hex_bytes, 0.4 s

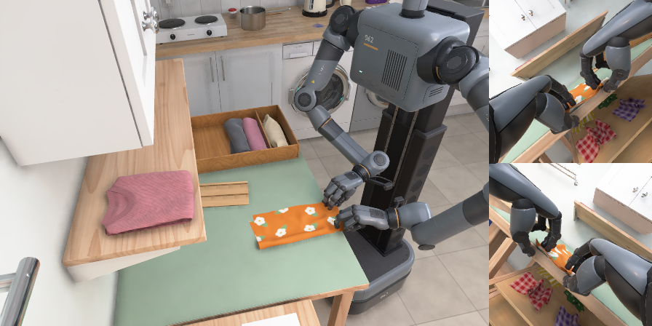R 260 875 803, -53 79 -32, -68 -62 -39, 12, tips 18 35 122, 25 63 123, 6 65 123, -13 40 65. L 278 875 716, -62 78 9, 78 62 -8, 20, tips 17 -30 123, 25 -65 124, 6 -66 125, -13 -40 66. Base. Camera 1699, -3 64 77, 100 5 0

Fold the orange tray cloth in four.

8097E87FC77E7FE7FCFFF80180D8007FC7EE8068007F38057FF8017C68098187F78A6808809D808017D27FC7FE81A7FD8008227FD800800806800800800
